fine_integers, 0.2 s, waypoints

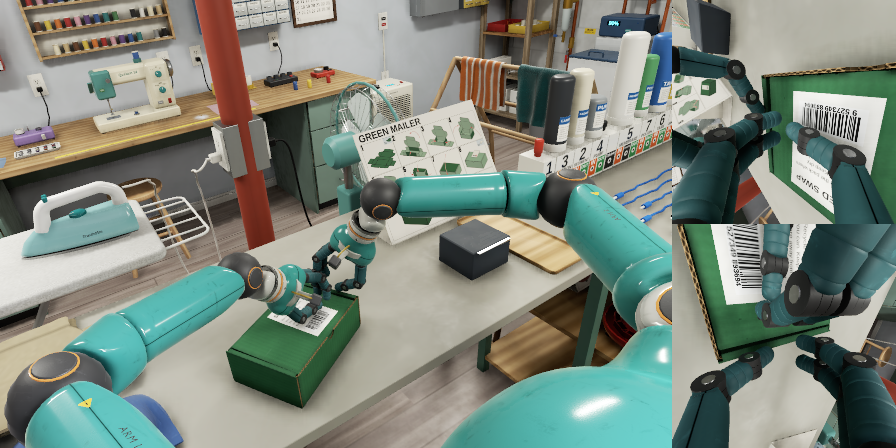R 645 -110 103, 43 25 -87, 75 43 50, 22, tips 0 -19 145, 12 20 147, -12 20 147. L 616 -60 96, 27 -66 -70, -27 65 -72, 4, tips 0 11 145, 12 -11 147, -12 -11 147. Base. Camera -50 245 674, 76 -41 -49, -52 -85 -9
64477,-10967,10251,14069,24277,6514,2187,0,-1907,14524,1151,2019,14697,-1152,1961,14658,61600,-5951,9612,-5338,27153,-11445,413,0,1062,14522,1151,-1062,14669,-1152,-1059,14663,0,0,0

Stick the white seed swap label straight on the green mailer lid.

64409,-11048,9104,14131,24350,6393,3982,0,-3701,14821,1152,2028,14692,-1152,1946,14620,64666,-4213,9227,-5364,27167,-11404,1059,0,1733,14769,1152,-1077,14629,-1152,-1082,14610,-11,2,0
